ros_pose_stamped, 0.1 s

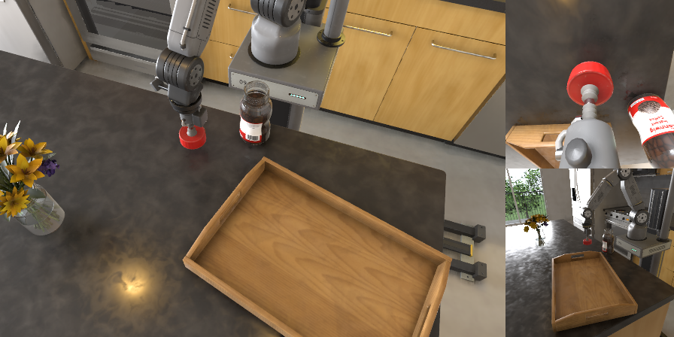R 458 -92 64, 0 0 -100, -100 8 0, 0. Base. Camera 939 213 748, -53 -16 -84, -32 95 2
pose: {position: {x: 0.4584, y: -0.0920, z: 0.0643}, orientation: {x: -0.678, y: 0.735, z: -0.003, w: 0.000}}
gripper: {position: 0.0000}
base: {forward: 0.0000, left: 0.0000, turn_left: 0.000}

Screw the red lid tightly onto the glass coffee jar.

pose: {position: {x: 0.4563, y: -0.0926, z: 0.1133}, orientation: {x: -0.730, y: 0.683, z: -0.011, w: -0.004}}
